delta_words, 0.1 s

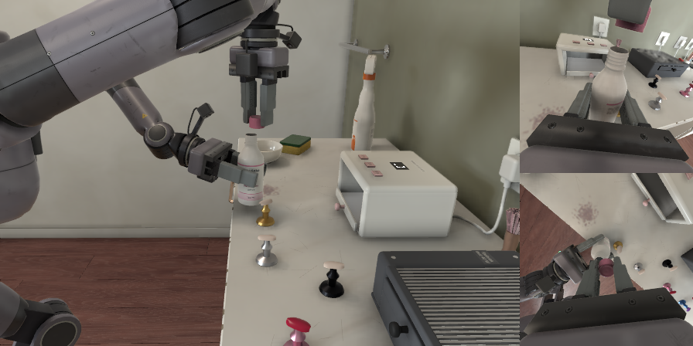R -1 164 694, 0 100 0, 82 0 -57, 28. L -5 276 698, 93 21 -31, -32 0 -95, 49. Camera 357, 0 37 93, 100 -1 0

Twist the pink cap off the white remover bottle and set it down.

R right 32 near 38 cw 7 close 10 L right 3 away 1 tipaway 0 close 5
